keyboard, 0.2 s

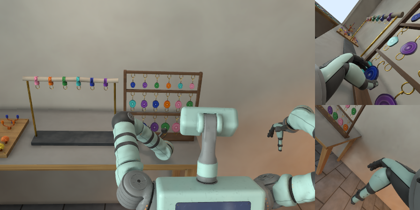R 530 683 1016, 0 100 0, -8 0 100, 81, tips 13 -10 103, 18 89 104, 3 90 105. L -31 806 1273, -7 0 100, 100 0 7, 38, tips 13 -13 104, 18 -62 105, 3 -64 105. Base. Camera 1707, 3 47 88, 100 -6 0

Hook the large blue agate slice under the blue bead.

L> a18 r11 s10 x15
